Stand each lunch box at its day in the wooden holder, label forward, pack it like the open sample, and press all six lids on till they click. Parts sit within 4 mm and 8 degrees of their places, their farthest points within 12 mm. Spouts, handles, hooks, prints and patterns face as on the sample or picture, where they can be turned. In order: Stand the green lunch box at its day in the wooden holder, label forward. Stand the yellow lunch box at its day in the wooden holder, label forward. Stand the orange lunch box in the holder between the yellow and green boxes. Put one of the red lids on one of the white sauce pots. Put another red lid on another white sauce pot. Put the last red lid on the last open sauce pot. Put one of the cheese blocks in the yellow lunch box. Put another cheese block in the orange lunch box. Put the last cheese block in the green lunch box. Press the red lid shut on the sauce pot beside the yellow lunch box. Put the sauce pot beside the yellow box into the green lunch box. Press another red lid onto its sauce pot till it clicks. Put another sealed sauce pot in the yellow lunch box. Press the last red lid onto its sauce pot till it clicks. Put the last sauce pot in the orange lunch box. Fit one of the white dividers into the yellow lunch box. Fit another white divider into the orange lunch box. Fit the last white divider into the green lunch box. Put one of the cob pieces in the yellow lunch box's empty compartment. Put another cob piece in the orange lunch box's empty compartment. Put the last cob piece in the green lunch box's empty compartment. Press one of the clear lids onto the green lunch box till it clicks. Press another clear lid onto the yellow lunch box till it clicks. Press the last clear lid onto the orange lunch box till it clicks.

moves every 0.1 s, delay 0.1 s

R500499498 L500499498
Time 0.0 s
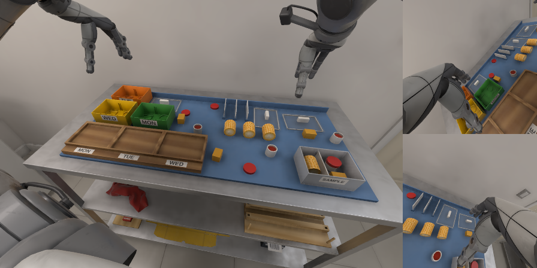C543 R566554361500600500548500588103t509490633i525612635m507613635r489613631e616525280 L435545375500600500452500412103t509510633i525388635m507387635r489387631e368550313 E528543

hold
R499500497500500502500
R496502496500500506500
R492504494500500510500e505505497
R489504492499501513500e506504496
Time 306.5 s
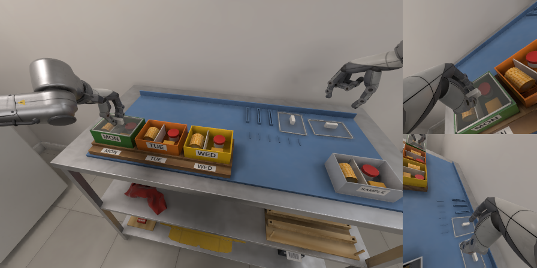C542 R605567364501600500443500582036t513515634i516587636m507547580r489543571e647522260 L424592373500600505481504402010t517462633i525436635m507436635r489456564e356535282 E500542

L499497498t499501500i500499500r500499498
Lt500499500i500500501m500501500r500499500
L500499499r500500502
Lr500501503
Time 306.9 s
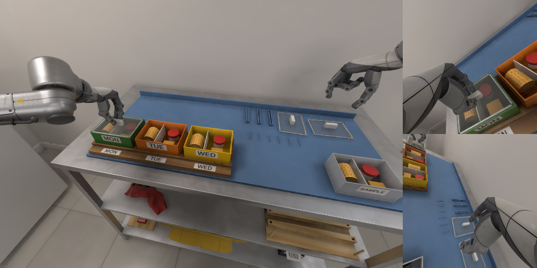C542 R605567364501600500443500582036t513515634i516587636m507547580r489543571e647522261 L424591373500600505481505402013t516465633i525435635m507436634r489455562e356535282 E500542

Rt500499500i500501500m500500501 Lt500499500m500501500r500501503
Rt499494501i502508501m499501512 Lr500501503
Rt498485501i505517501m499512535
Rt497480499i506520499m499543549
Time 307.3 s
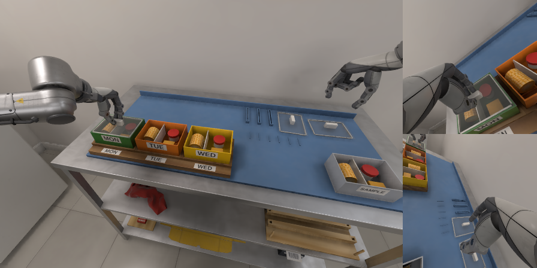C542 R605567364500600500443500582039t512513634i517590636m506547584r489543571e647522261 L424591373500600505481505402012t516465634i525436636m507436635r489456566e356535282 E500542

Rt497482498i506514499m501557538 Lr500500501
Ri505508498m501549516
Rm501526502
Rm501510500
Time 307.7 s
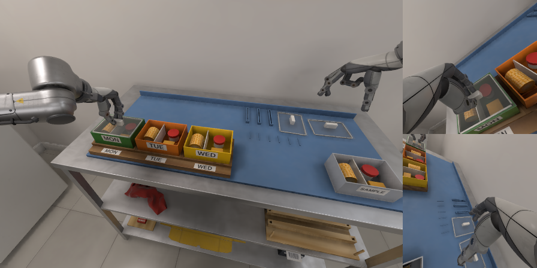C542 R605567364500600500443500582100t509490633i524611635m506602635r489543571e647522261 L424591373500600505481505402012t516465634i525436636m507436635r489456567e356535282 E500542

Ri500501500
R500499500500501500500t501505501i500494501m500494500 L500496499
R502500501500502500500t501509501i500490501m500490500 L499490499
R505502503500503500500t502511500i500488500m500488500 L498483498500502500500r500500501
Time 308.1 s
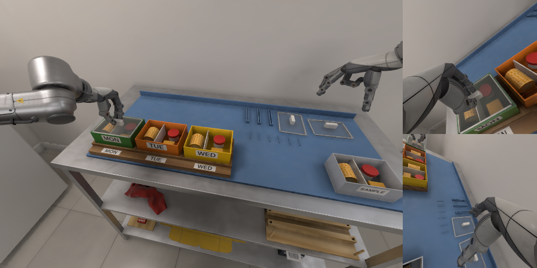C542 R606567364500600500444500583103t509491633i526610635m507611635r489543571e647522261 L424591373500600505481505402012t516465634i525436636m507436635r489456567e356534282 E500542

R507505504500505500500t502510500i500490500m500489500 L498478495500505500500t499502500i500496499m500495500
R509509506500508500500t502510500i500490500m500489500 L496476491499509500500t499504501i500495500r500501504
R511512509500509500500t502510500i500490500m500490500 L493475487498513500500m500495501
R512515511501510500500t502510500i500489500m500490500 L491473486498515500500r500500502
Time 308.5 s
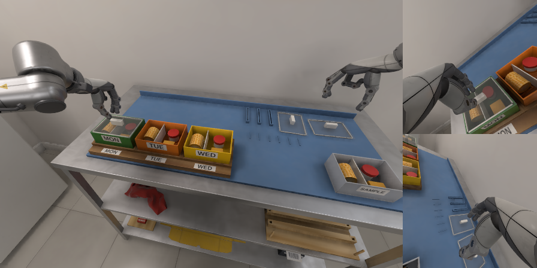C542 R609570367500600500450500587074t511505634i526595636m507595635r489543571e647523261 L423583371500600504474504404017t516466634i525433635m507433635r489456569e355530278 E500542

R514518512501511500500t502510500i500489500m500489500 L491472486498516500500
R515519512500512500500t502510500i500489500m500489500 L491475486498515500500
R515519512500513499500t502510500i500490500m500489500 L493478488498514500500
R515519512501513499500t501509500i500495500m500495500 L494485490498511500500
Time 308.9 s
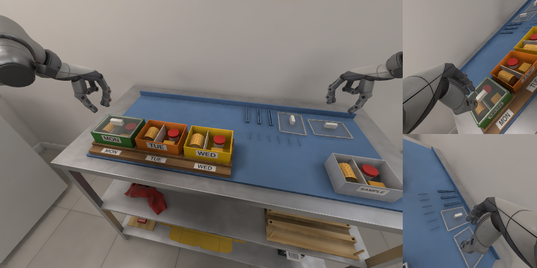C542 R615577372500600499465500594046t513518634i526581636m507581635r489543571e647526264 L420572365500600502453502412021t515468634i525431636m507431636r489456571e353524271 E500542

R515519512501512500500t501507500i500495500m500495500 L496492493499507500500
R515519513501512500500t500504499i500496499m500496499r500500499 L498497495
R516519512501512499500t500499500i500499500m500499500r500501500 L499499498499501500500
R515519512500512499500t500501500i500499500m500500501r500500501
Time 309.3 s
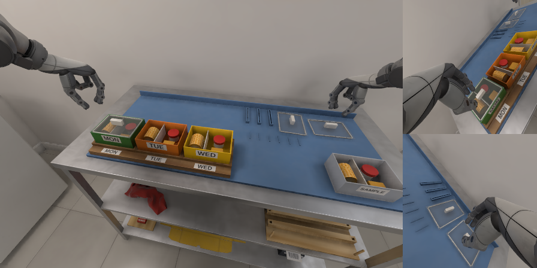C542 R621586378500600500483500599029t515528634i526573635m507573635r489543571e647529267 L418568362500600500443501418021t515468635i525431636m507431636r489456571e353523268 E500542

R514518512500512500500t500506499i500497499m500497499r500500499
R514518512501512500500t501517496i499491498m500491497r500500497
R514517511501511499500t500500501i500501501m500501500r500500501e496507513
R512515509501510499500r500500502
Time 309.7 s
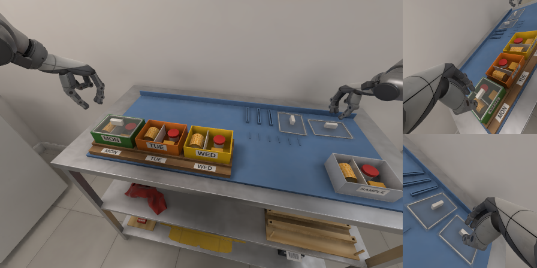C542 R628594384500600500501500600018t516534632i525569634m507569634r489544570e646533272 L418568362500600500442500418021t515468635i525431636m507431636r489456571e353523269 E500542

R509510507501508500500
R507509504500506500500i500502500
R505508503500505499500
R503508503t500499500
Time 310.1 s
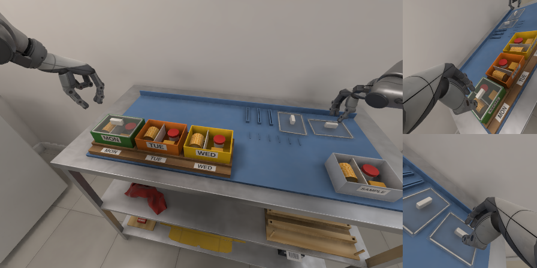C542 R633600387500600500514500599027t515529634i526573636m507573635r489544572e645535275 L418567362500600500442500418021t515468635i525431636m507431636r489456571e353522269 E500542

R502508502
R502506500
hold
hold
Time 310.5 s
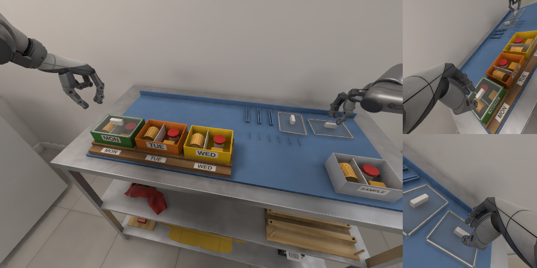C542 R634604389501600500516500599028t515529634i525573636m507573635r489544572e645537276 L418567362500600500442500418021t515468635i525431636m507431636r489456571e353522269 E500542

hold
R499499499
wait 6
R500499499
hold
hold
R499505500500501501500
R499511501
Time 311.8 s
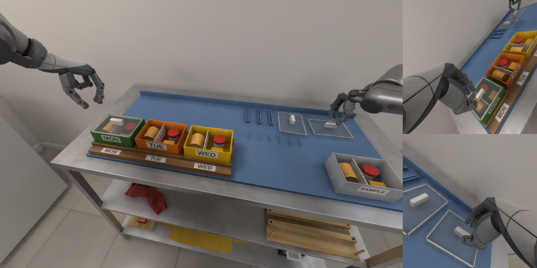C542 R634604389501600500516500599028t515529634i525573636m507573635r489544572e645537276 L418567362500600500442500418021t515468635i525431636m507431636r489456571e353522269 E500542

R499514500
R500513499
R500509499
R500505499
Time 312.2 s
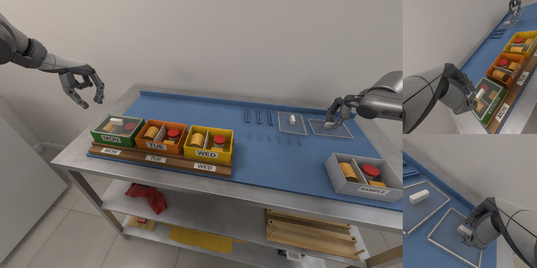C542 R634609389500600500517500599028t515529634i525573636m507573635r489544572e644539278 L418567362500600500442500418021t515468635i525431636m507431636r489456571e353522269 E500542

R500502499
hold
hold
Rt500502500i500498500m500498500
Rt501506500i500494500m500495500
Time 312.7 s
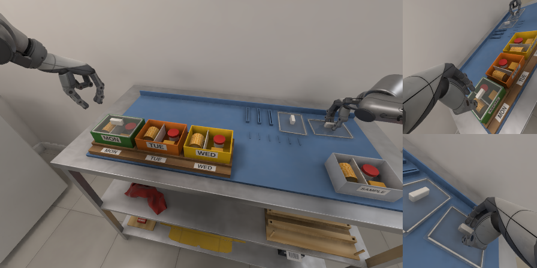C542 R634611389500600500517500599028t515529634i525573636m507573635r489544572e644540278 L418567362500600500442500418021t515468635i525431636m507431636r489456571e353522269 E500542

hold
Rt501505500i500494500m500495500
Rt501504500i500494500m500495500
Rt501504500i500494500m500495500
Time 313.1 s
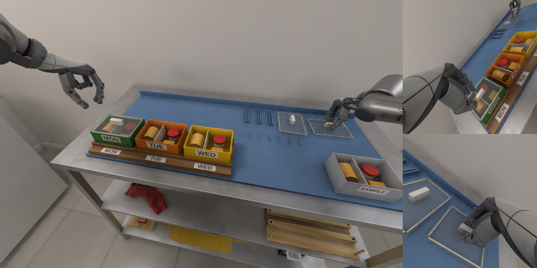C542 R634611389500600500517500599017t516534634i526567636m507568635r489544572e644540278 L418567362500600500442500418021t515468635i525431636m507431636r489456571e353522269 E500542

Rt501505500i500494500m500495500
Rt500500499i500499499m500495500
Rt501506498i499496498m500498499r500500499
Rt502515495i498493497m499496497r500500497
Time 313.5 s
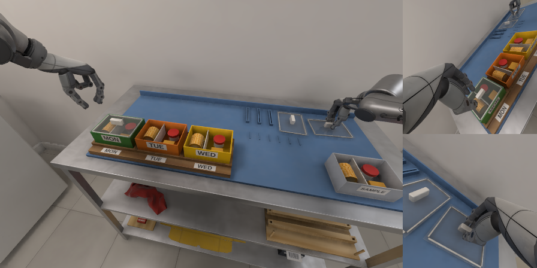C542 R634611389500600500517500599011t516535635i526562636m507563636r489544572e644540278 L418567362500600500442500418021t515468635i525431636m507431636r489456571e353522269 E500542

Rt503523492i498490496m499493495
Rt502523492i498489496m499491496r500500497
Rt502522492m500491496r500500497
Rt502522492r500500497
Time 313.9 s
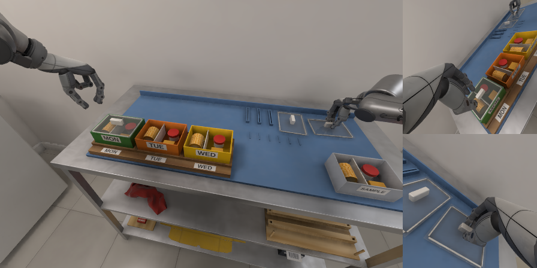C542 R634611389500600500517500599009t516537634i526562635m506563635r489544568e644540278 L418567362500600500442500418021t515468635i525431636m507431636r489456571e353522269 E500542

Rt502521492i498488496r500500497
Rt502521492r500501497
Rt502521492r500501497
R499498499t502521492r500501497
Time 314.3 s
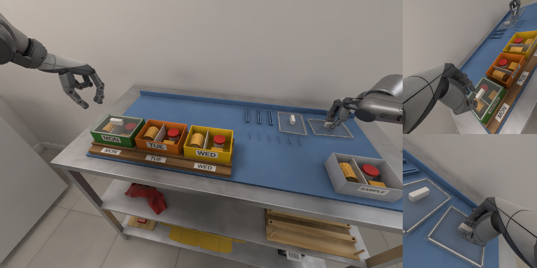C542 R634611389500600500517500599008t516537634i526562636m507563635r489544564e644540278 L418567362500600500442500418021t515468635i525431636m507431636r489456571e353522269 E500542

R499491499t502521492
R498482498t502521492r500501498
R491471496t502521493
R481465494t502521493r500501499
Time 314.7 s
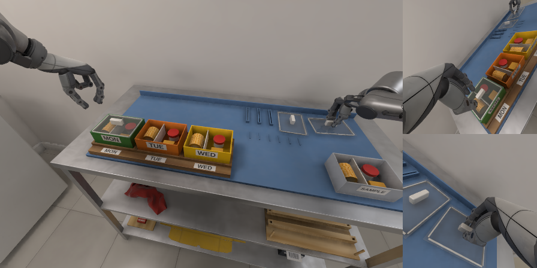C542 R633608389500600500517500599008t516537634i526562636m507563635r489545561e644539277 L418567362500600500442500418021t515468635i525431636m507431636r489456571e353522269 E500542

R467469490t502521493
R455478487501501500500t502522492
R448487485t502522492e497493504
R446492485500500499500t502521492
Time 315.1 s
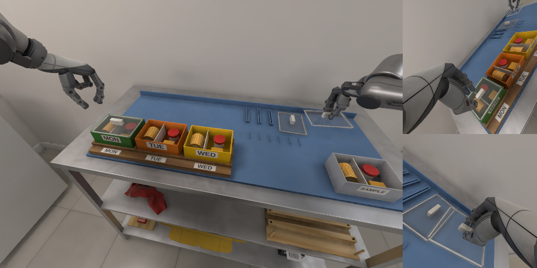C542 R620596386500600501518499598008t516537634i526562636m507563635r489546560e645535275 L418567362500600500442500418021t515468635i525431636m507431636r489456571e353522269 E500542

R446494485t502521492
R446495485t502521492
R446494485t502521492
R446494484500500500500t502521492
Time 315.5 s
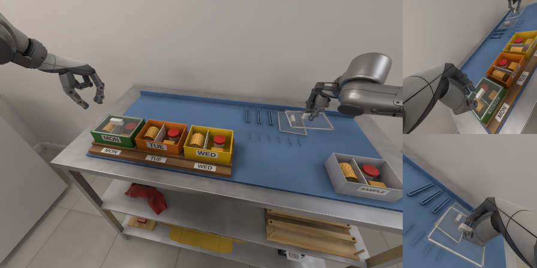C542 R597593379501600501518498598008t516537634i526562636m507563635r489546560e643534279 L418567362500600500442500418021t515468635i525431636m507431636r489456571e353522269 E500542

R446494484t502521492e486501525
R446493485500501500500t502521492e484501528
R446493485t502521492e480501531
R447494484500500500500t502521492e477502532
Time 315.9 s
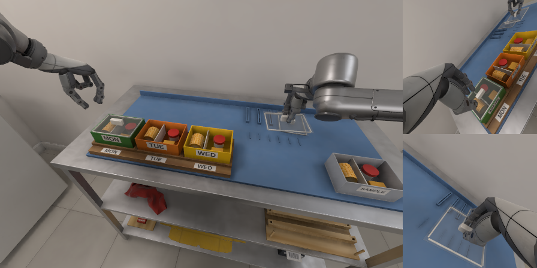C542 R574591373502600502519498598008t516538634i526562636m507563635r489546560e638535289 L418567362500600500442500418021t515468635i525431636m507431636r489456571e353523269 E500542

R447495484t502521492e474500533
R447494485500500500500t502521493
R446494485t502521493
R446494485500500499500t502521492
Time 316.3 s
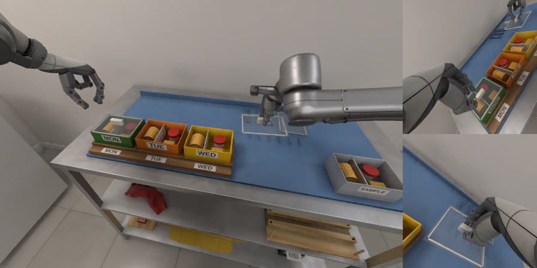C542 R551588367502600503519497598008t516538634i526562636m507563635r489546560e627535303 L418567362500600500442500418021t515468635i525431636m507431636r489456571e353523269 E500542

R447494484t502521492
R447493484t502521492e454497532
R449493485500500500500t502521492e453493528
R452495486t502521492 Le501498501
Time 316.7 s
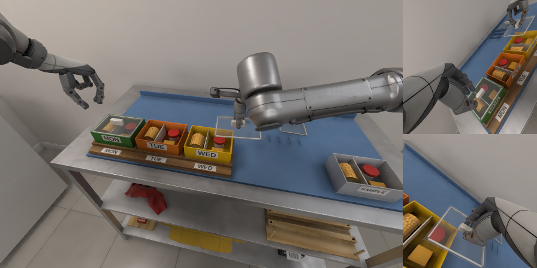C542 R527586361503600503519497598008t516538634i526562636m507563635r489546560e609534318 L418568362500600500442500418021t515468635i525431636m507431636r489456571e354522269 E500542

R459498487t502521492
R468502490500500500500t502521492
R482508494t502521492
R493511497t502521492
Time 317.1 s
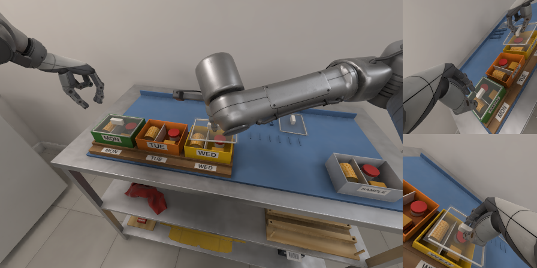C542 R509585356504600503519496598008t516538634i526562636m507563635r489546560e592533326 L418567362500600500442500418021t515468635i525431636m507431636r489456571e354522268 E500542

R499508498t502521492
Rt502521492
Rt502521492
Rt502521492
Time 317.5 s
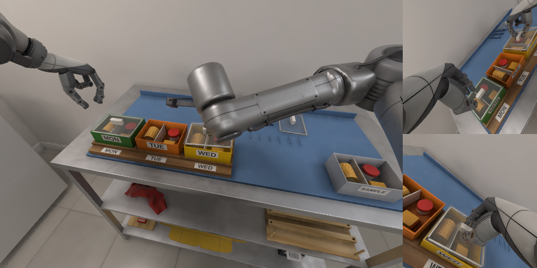C542 R507589355504600503519496598008t516538634i526562636m507563635r489546560e590535328 L418567362500600500442500418021t515468635i525431636m507431636r489456571e354522268 E500542

Rt502521493
Rt502521493
Rt502521492
Rt502521492
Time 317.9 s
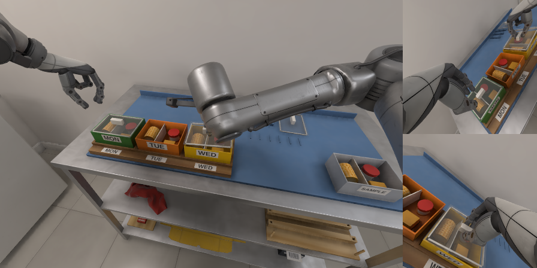C542 R507589355504600503519496598008t516537634i526562636m507563635r489546560e590535328 L418567362500600500442500418021t515468635i525431636m507431636r489456571e354522268 E500542

Rt502521492 L501499498
Rt502521492
Rt502521492
R502499499t502521492
Rt502521492
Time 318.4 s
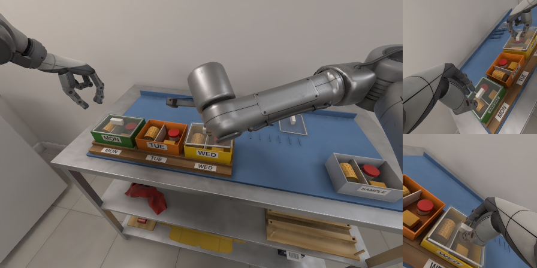C542 R507589355504600503519496598008t516538634i526562636m507563635r489546560e590535328 L418567362500600500442500418021t515468635i525431636m507431636r489456571e354522268 E500542

Rt502521492
R501499499t502521492
Rt502521492
R502500499502501501500t502521492
R503501498503501502500t502521492
R503502498504501502500t502521492
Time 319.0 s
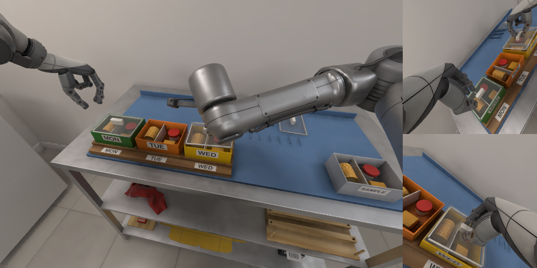C542 R507589355503600505520495598008t516538634i526562636m507563635r489546560e590535328 L418567362500600500442500418021t515468635i525431636m507431636r489456571e354522268 E500542

R503502497504502502500t502521492
R502503498503502502500t502521492
R502504499t502521493
R500504498t502521493
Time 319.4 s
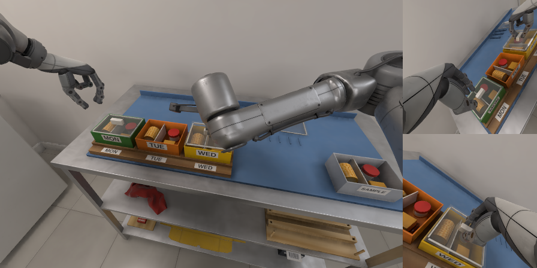C542 R508591355500600509523491597008t516538634i526562636m507563635r489546560e591537327 L418567362500600500442500418021t515468635i525431636m507431636r489456571e354522268 E500542

R498502497t502521492
R499502497t502521492
R501502499499500502500t502521492
R502503500497500504500t502521492
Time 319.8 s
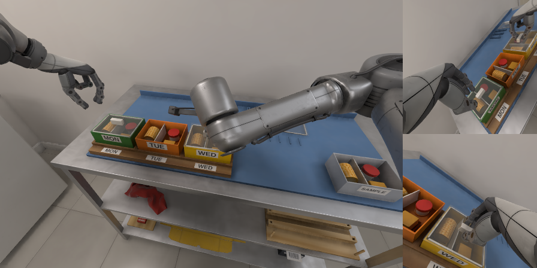C542 R507592354500600509523491597008t516538634i526562636m507563635r489546560e591539328 L418567362500600500442500418021t515468635i525431636m507431636r489456571e354522268 E500542

R503503500497500504500t502521492
R502502500t502521492
Rt502521492
Rt502521492
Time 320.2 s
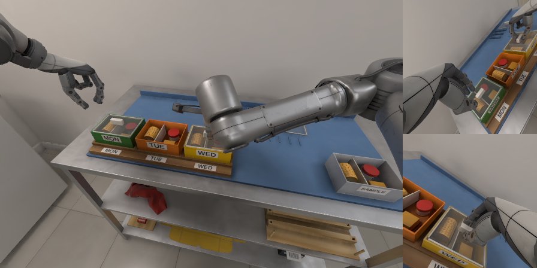C542 R507593355496600506523495597008t516538634i526562636m507563635r489546560e593540327 L418567362500600500442500418021t515468635i525431636m507431636r489456571e354522268 E500542

Rt502521493
Rt502521493
Rt502521493
Rt502521492
Rt502521492
Rt502521492
R501503499t502521492
R501506499t502521493
R502508499t502521493
R502511499t502521493
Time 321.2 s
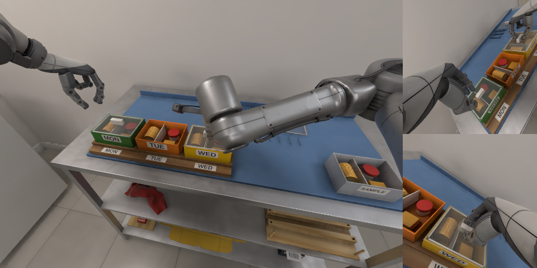C542 R507593355496600506523495597008t516538634i526562636m507563635r489546560e593541327 L418567362500600500442500418021t515468635i525431636m507431636r489456571e354522269 E500542

R502514499499500500500t502521493
R502516499t502521492
R502518499t502521492
R502521499t502521492e499508501
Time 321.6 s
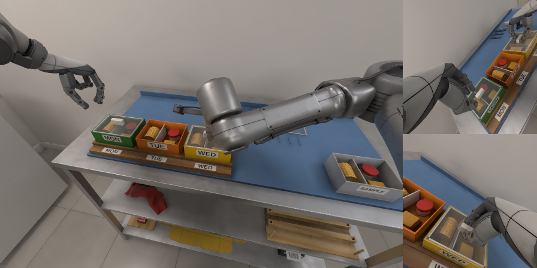C542 R507594356495600507523495597008t517538634i526562636m507563635r489546560e594542328 L418567362500600500442500418021t515468635i525431636m507431636r489456571e354522270 E500542

R502522500t501511497i499494498m499495498e498508501
Rt500500501i500499500m500499500e500512502
Rt500499501i500499500m500499500
Rt500498501i499500500m501500500
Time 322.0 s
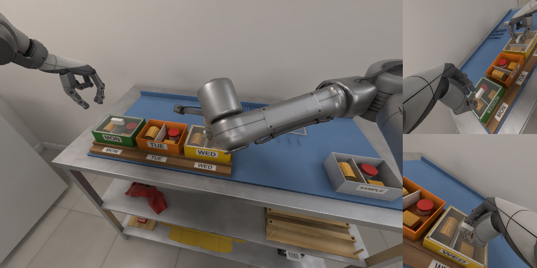C542 R507595356494600507522495597009t517539633i527563636m507564635r489546560e594542328 L418568363500600500442500418021t515468635i525431636m507431636r489456571e354522271 E500542

Rt500498501i500501500m500501500
Rt499497501
Rt499493501i500505499m500505500r500500501
Rt498491502i499508500m500506501r500498505
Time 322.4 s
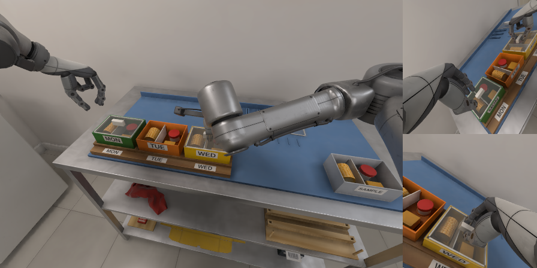C542 R507595356494600507522495597010t517538633i526564636m507565634r489546560e594543328 L418569363500600500442500418021t515468635i525431636m507431636r489456571e354522271 E500542

Rt498489503i499508500m499506502r500499506
Rt498488503i499507500m499507502r500499506
R502517501i500504500m499505502r500499507
R502511501t499499501i500497500m500500501r500499504
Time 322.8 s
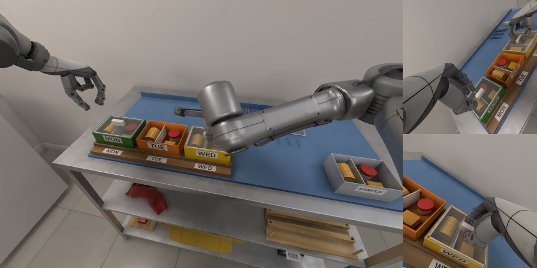C542 R507596356494600506522495597014t517538631i525570634m507567633r489545567e594543328 L418569363500600500442500418021t515468635i525431636m507431636r489456571e354522271 E500542

R502506500t500507499i499492499m500496500r500500499
R501500500t501514496i499490498m500494498
R501496499t501514496m500494498r500500497
R501493500t501513496r500500497
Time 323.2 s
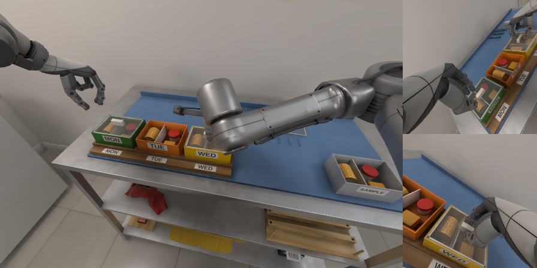C542 R507595355495600505523496597010t517539632i525565634m506565633r489544568e594542327 L418568362500600500442500418021t515468635i525431636m507431636r489456571e354522269 E500542

R501492499t500509498i500496499m500496499r500500497
Rt499505499i500498499m500498499r500500497
Rt499501500i500499500m500499500r500501497
R501497499t499500500r500501497
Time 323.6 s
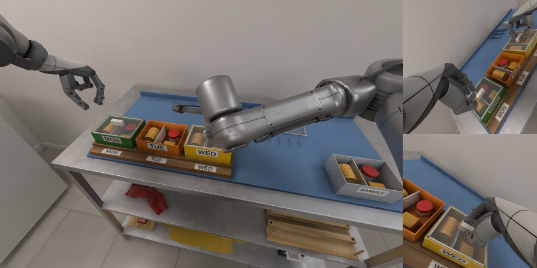C542 R507593355495600505523496597011t517539633i525566634m507566634r489544564e593541327 L418568362500600500442500418021t515468635i525431636m507431636r489456571e354522268 E500542

hold
Rt500501500i500500501r500501500
Rt500501500m500500501r500500502
Rt500500501r500499503
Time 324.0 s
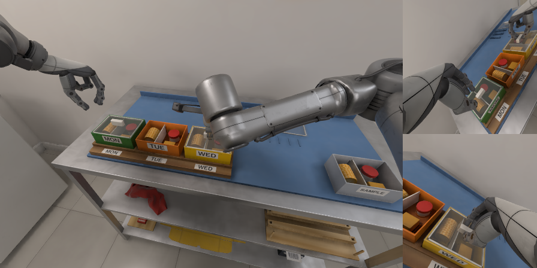C542 R507593355495600506523496597012t516537633i525565635m507566634r489546562e593541327 L418568362500600500442500418021t515468635i525431636m507431636r489456571e354522268 E500542

R502496499r500499504
R502489499m500499500
R504484500500498500500m500500499r500500502
R511482503500496500500t499498500i500503500m500503500r500499503
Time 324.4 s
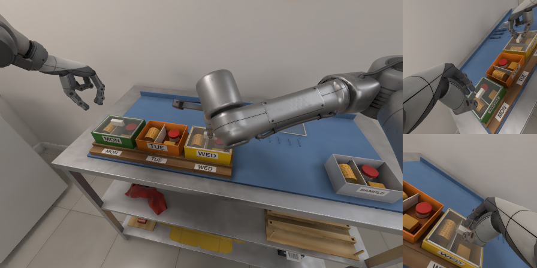C542 R508590355495600506522496597013t516536634i525565635m507565635r489544566e594539327 L418568362500600500442500418021t515468635i525431636m507431636r489456571e354522268 E500542

R520487508500492500500t499494500i500506500m500506500r500499504
R529496513500486500500t499493500i500507500m500507501r500499504e539498479
R535504515500482499500t499495500
R539506517500481499500m500502500
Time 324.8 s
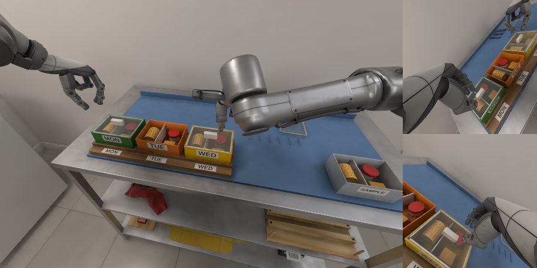C542 R517585359495600505507496600025t515530634i525572635m507572635r489543571e605535321 L418568362501600500442500418021t515468635i525431636m507431636r489456571e354521268 E500542

R540507518500482500500
R539507518500482500500
R539507518500481500500
R539508517499481500500
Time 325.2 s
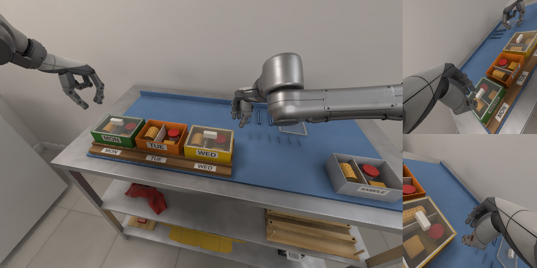C542 R533588367496600503478496598027t515529634i525573635m507573635r489543571e623538308 L418567362500600500442500418021t515468635i525431636m507431636r489456571e354522268 E500542

R539508517500482499500e521496476
R539507518500482499500
R539507518500481500500
R539507518500481500500
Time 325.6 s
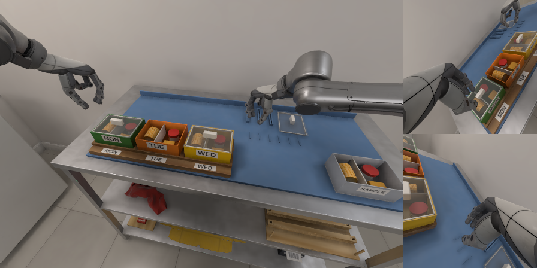C542 R550592375496600500452498588027t515529634i525573635m507573635r489543571e632536297 L418568362500600500442500418021t515468635i525431636m507431636r489456571e353522268 E500542

R539507518501482499500
R538506518501482498500
R538507517501481498500
R539507517500481499500
